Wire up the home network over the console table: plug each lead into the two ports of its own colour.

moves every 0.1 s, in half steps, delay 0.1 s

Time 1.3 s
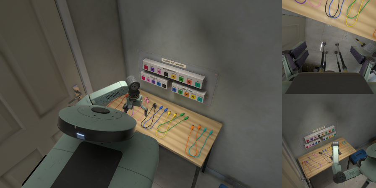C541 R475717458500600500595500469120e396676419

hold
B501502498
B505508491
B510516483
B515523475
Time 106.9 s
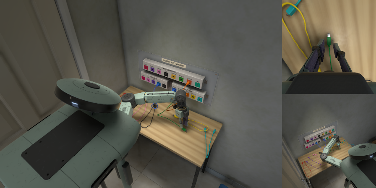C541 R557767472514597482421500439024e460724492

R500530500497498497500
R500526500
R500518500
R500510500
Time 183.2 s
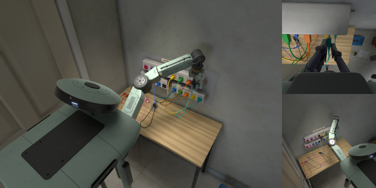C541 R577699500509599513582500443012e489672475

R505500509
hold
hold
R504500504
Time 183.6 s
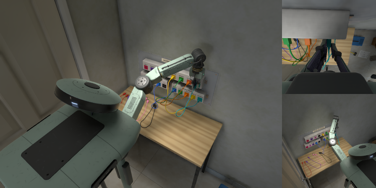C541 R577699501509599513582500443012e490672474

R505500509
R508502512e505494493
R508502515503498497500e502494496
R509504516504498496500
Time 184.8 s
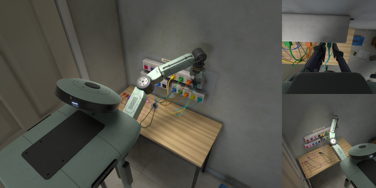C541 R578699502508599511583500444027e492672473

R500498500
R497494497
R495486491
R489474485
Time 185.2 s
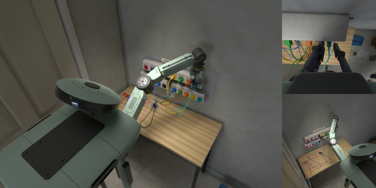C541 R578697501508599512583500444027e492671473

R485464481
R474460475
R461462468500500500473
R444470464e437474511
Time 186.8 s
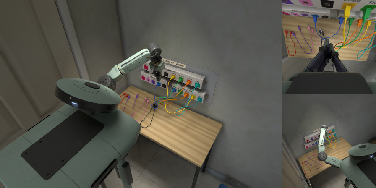C541 R511694521512598517585498447000e428674480

R419572559500498500500
R425580554500496500500
R426588553
R435598547501496501500e452552495
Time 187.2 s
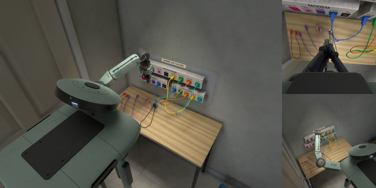C541 R494711533513598517586498449000e415687480

R445602541500496503500e458550492
R462608529500496503500e465554494
R472618520501496501500e469560495
R487620512e480560499
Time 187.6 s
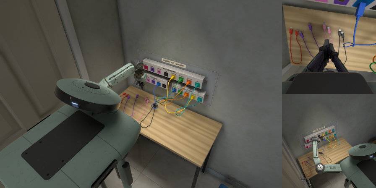C541 R485735540511598517587499451000e408699479

R498612507501498501500e486558499
R517598501501496501500e504548507
R534580496e512538511
R556558490e531528520
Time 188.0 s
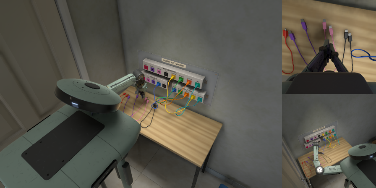C541 R488757541510598518588500453000e408709480

R572540487e543512524
R569530487
R560522489
R543512491
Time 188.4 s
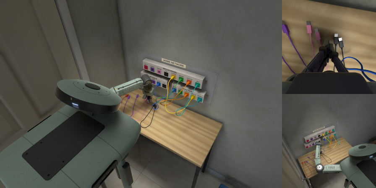C541 R502764538509598518588500453000e417712485

R529510493501500499527
R514506498
hold
R500500500
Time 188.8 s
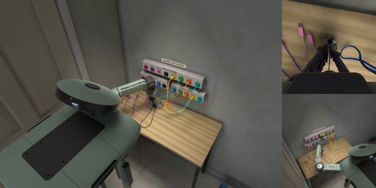C541 R506765537510598519588500453012e419713486

hold
hold
hold
hold
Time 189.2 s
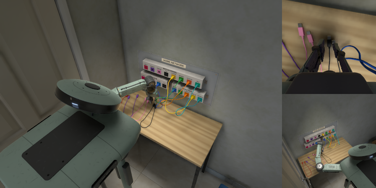C541 R506765537510598519588500453027e419713486

hold
hold
R505506509499498501497
R512512519499498501495
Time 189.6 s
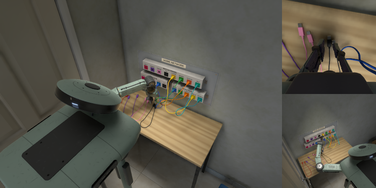C541 R506765538510598518589499454026e420713486

R516520526501498501500
R515526529501496501500
R510530520
R504530510e511506503
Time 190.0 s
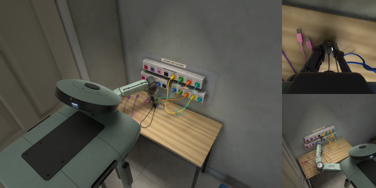C541 R509770543511597521589500455022e423716487

R494526508496496504500
R485516511496492504500
R477508513494486503500
R470502514494482503500
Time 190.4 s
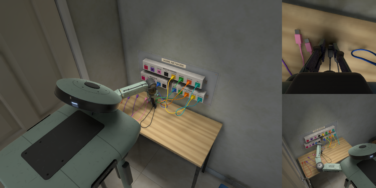C541 R507773544510597521591500458022e423717487

R471500513496484501500
R480500510496488501500
R488500505
hold
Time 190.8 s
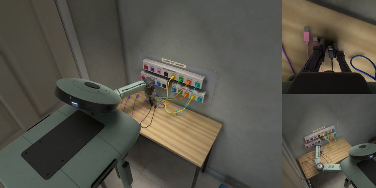C541 R502774546507598520595500468022e421717486

hold
hold
hold
hold
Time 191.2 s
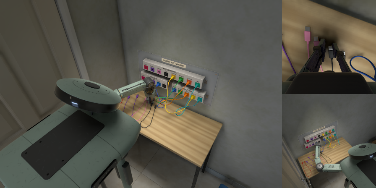C541 R502774546507598520595500468022e421717486

hold
hold
hold
hold
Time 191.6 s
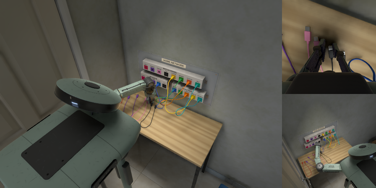C541 R502773546507598520595500468022e421717486

hold
R503500500501492501500
R504500496501486501500
R505500488500486500500
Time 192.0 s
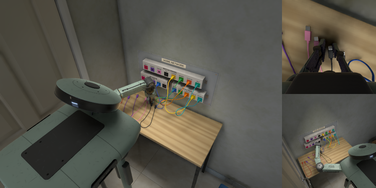C541 R502773546505598521596501473022e422717487

R501500480500486500500e492492497
R497500470
R493500466
R493500468
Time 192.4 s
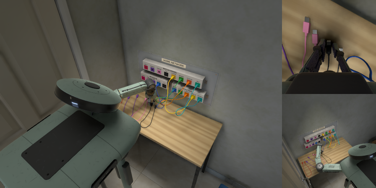C541 R502773540504598521598500479022e419716486

R496500477
R496500487
hold
hold
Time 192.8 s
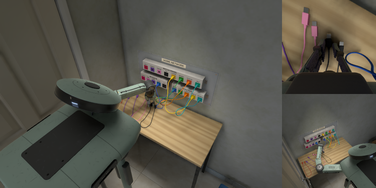C541 R501773537504598521598500479022e417717485

R501500501500500500478
hold
hold
hold
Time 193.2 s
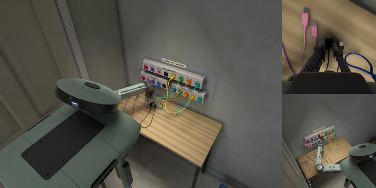C541 R501773537504598521598500479016e417717485

hold
hold
hold
hold
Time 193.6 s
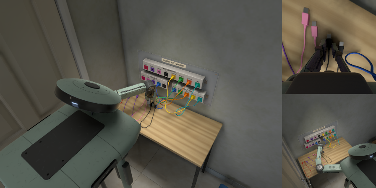C541 R501773537504598521598500479015e417717485

hold
hold
R500492500
R499482499
R495468494
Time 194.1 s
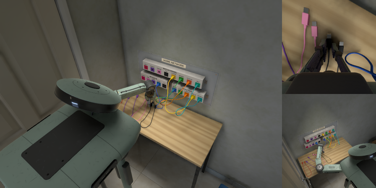C541 R501772537504598521598500479015e417716485

R486456488500504500500
R470452476500510500500
R455452462501514499500e444474470
R443456452501520499500e427476458
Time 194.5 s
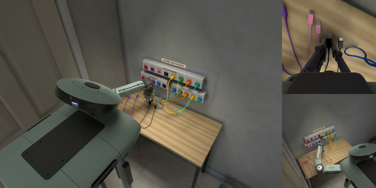C541 R496763533505597522597501474015e409711481

R441456446501524499500e423486451
R450444451503528497500e437486454
R468424461502530496500e454480464
R490400474503536495500e478468479
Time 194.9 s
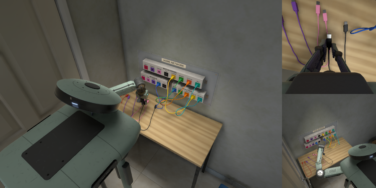C541 R485752522511597523590500457015e396708471

R508382485505538493500e495462491
R517374492507538493500e510460502
R520368493509540492500e515458505
R522366494510538491500e515460505
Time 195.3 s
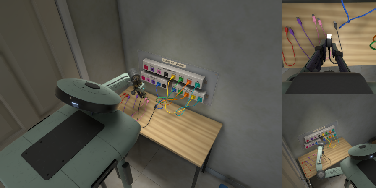C541 R487726519523595523574498433015e396699471

R520370493512534489500e518460505
R516370491515528484500e510466499
R512366486520522477500e499476493
R505368482521514470500e488488487
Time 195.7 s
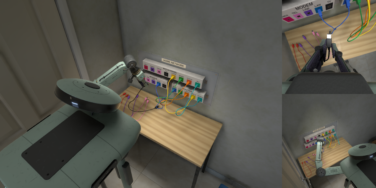C541 R490697517537589525557500418015e398691470

R501366480522506464500e482494483
R498366483523502463500e487492485
R499366487522502464500e492488488
R500366492520500466500e503478495
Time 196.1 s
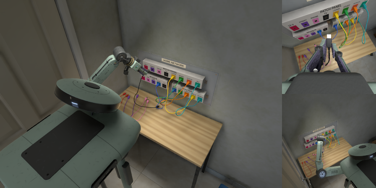C541 R491668513559572537552501415015e396689467

R502366496519500470500e509474498
R501364499517500471500e517462498
R501366501516500473500e520458498
R503378503514500477500e523460498
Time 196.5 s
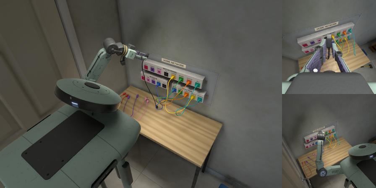C541 R491643511571555544552500414015e398683467

R503398503511498479500e520466498
R501426501509498484500e514476498
R501454501506500489500
R500480503
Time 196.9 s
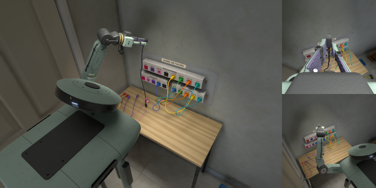C541 R491619511579539548552500415015e403675466

hold
hold
hold
hold
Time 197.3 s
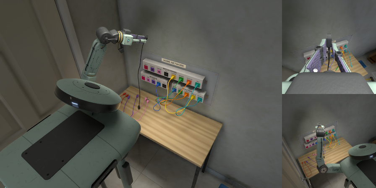C541 R491618512579538548552500414015e403675466

hold
hold
hold
hold
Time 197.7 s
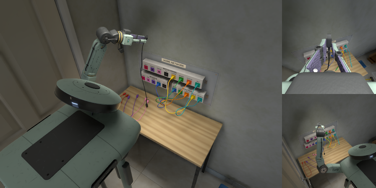C541 R491618512579538548552500414015e403675466

hold
hold
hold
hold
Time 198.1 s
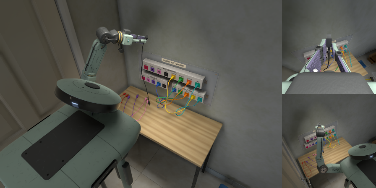C541 R491618512579538548552500414015e403675466

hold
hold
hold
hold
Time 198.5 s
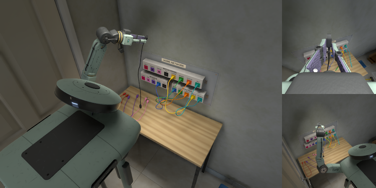C541 R491618512579538548552500414015e403675466

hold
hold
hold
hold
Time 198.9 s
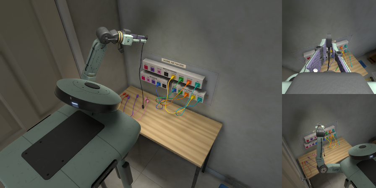C541 R491618512579538548552500414015e403675466

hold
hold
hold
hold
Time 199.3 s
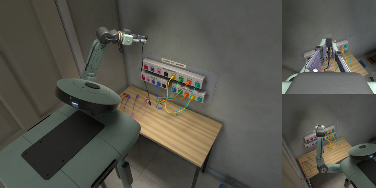C541 R491618512579538548552500414015e403675466

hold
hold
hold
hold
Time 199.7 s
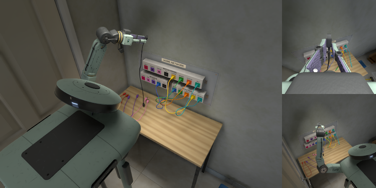C541 R491618512579538548552500414015e403675466

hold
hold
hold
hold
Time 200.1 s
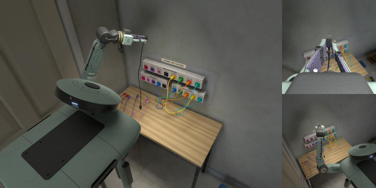C541 R491618512579538548552500414015e403675466

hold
R506500495
R512500486500502500500
R523498474500506500500
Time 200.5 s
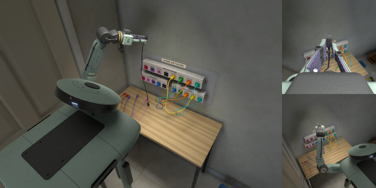C541 R492618511579538548552500414015e403675467

R532500466500508500500
R540500458500510500500e508494503
R545500451500512500500e511492503
R548500446500512500500e517490507
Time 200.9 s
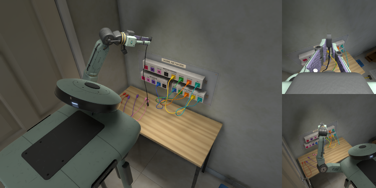C541 R499618503582538543546500411015e406673468

R553500442500514500500e519492510
R556500439500516500500e522490510
R557502435500516500500e525488510
R557506435500516500500e525490510
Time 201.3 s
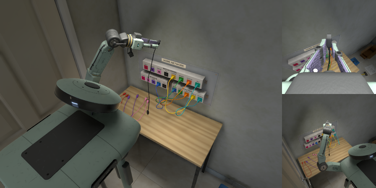C541 R511618490586538534537500407015e410671469

R559512434500516500500e526494511
R554524441500514500500e520502514
R550536445500514500500e516510515
R548550446499514501500e512516516
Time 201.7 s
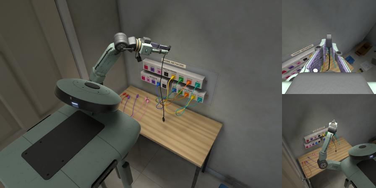C541 R523622477589538525526501404015e415671472

R544560450498512504500
R530570462497508511500
R517582477495504518500
R494592500492494524500e482508495
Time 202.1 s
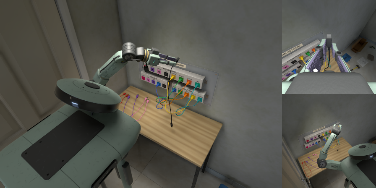C541 R531636467588543518519500402015e416674475

R475600520490482528500e466502483
R454602536490472531500e459498475
R444604548487466533500e458496471
R438600553483464532500e459496469
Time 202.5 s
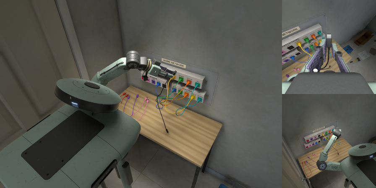C541 R525658472574562526535498406015e407675470

R433596554483462529500e462498470
R430594554482462527500e466498471
R428592554479462527500e470496473
R429592556479460527500e476494476
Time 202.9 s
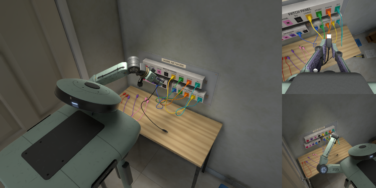C541 R510679484551579534560496420015e399675464

R435592559482462527500e488498487
R457588563485470525500e510520520
R482588567485476522500e528526540
R512586570483486518500e546516545
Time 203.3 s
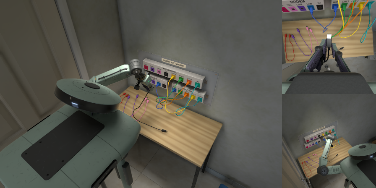C541 R499696495529590532577498436015e399677464

R533584575484492515500e558514550
R545580578485498513500e568514552
R548570575488500511500
R547552568493500507500
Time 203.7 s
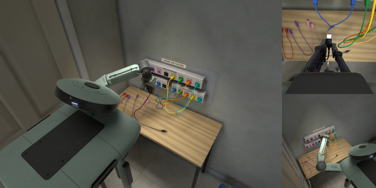C541 R505717513514597520582500442015e414682477

R547540565497500503500
R546530561e554514527
R546522558e553510523
R541516552e550510520
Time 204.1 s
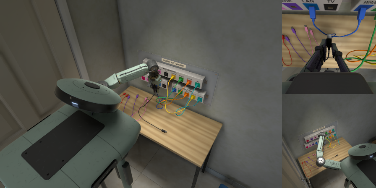C541 R514726527511598517582501443015e427686484

R537514545e544510517
R528508531e531506510
R517504519
R508502509
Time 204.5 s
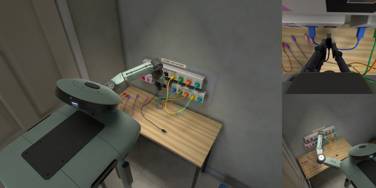C541 R521728536512598517582501442015e434687487

hold
hold
hold
hold
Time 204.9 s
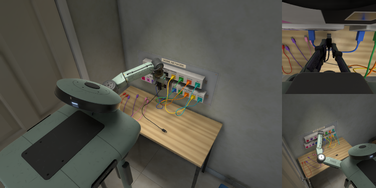C541 R521729536512598518582501442015e434687487

R504500504
R509500510497502500500
R512500513
R511500512500500500500
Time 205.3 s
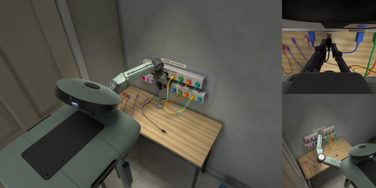C541 R523729538512598516581500442015e437688487

R505498506
R504500504
hold
R501500501
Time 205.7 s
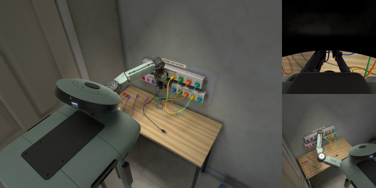C541 R523729539512598517581500442015e438688488

hold
R504500504
R508500509
R509500510501500499500
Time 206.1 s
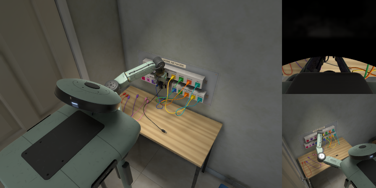C541 R524729540512598516581500442015e439688488

R509500513503500497500
R511500515504500496500
R511500512504500496500
R511500512
